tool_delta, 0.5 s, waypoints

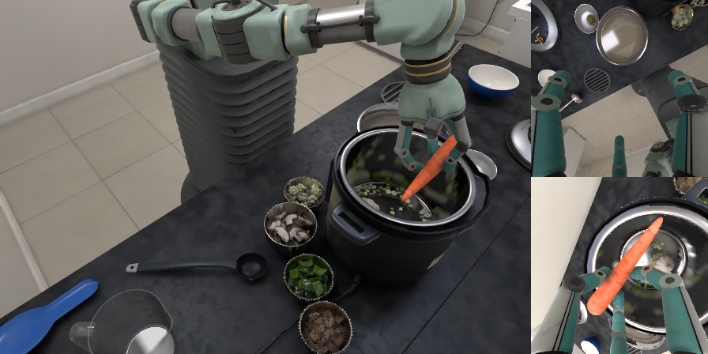R 276 424 408, 30 92 -24, -64 38 67, 35, tips 0 -23 150, 23 12 146, -24 12 147. L 339 238 783, 0 100 0, -75 0 -66, 142, tips 0 82 147, 71 -41 147, -71 -41 147. Camera 708, -1 75 66, 100 2 0

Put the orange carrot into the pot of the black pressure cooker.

R505548618489501500485t500518493i493487496m507488495 L501500500
